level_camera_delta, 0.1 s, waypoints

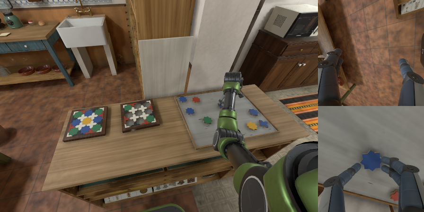R 441 651 635, -1 100 -1, -74 -2 -67, 46, tips 0 -32 146, 12 31 146, -12 31 147. L -509 849 -52, -44 90 4, 89 44 -9, 126, tips 0 75 145, 12 -74 147, -12 -74 146. Base. Head -12 47. Camera 1499, 0 73 68, 100 0 0

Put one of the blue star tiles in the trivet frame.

R500512500500501500501t500500500i500499500m500499500 L499501500501500501499t500500500i500500499m500500500 B500500500 E501500
